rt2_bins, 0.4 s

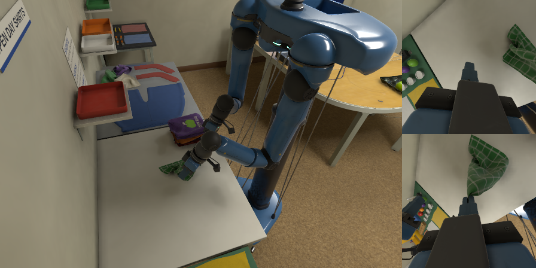R 343 25 230, 46 14 -87, -59 -69 -42, 2. L 487 175 229, 47 -11 -87, -63 -73 -25, 0. Base. Camera 621 761 1023, -25 -69 -68, -95 31 3

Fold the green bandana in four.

0 128 128 129 128 128 128 255 128 128 129 128 128 128 255 128 128 128
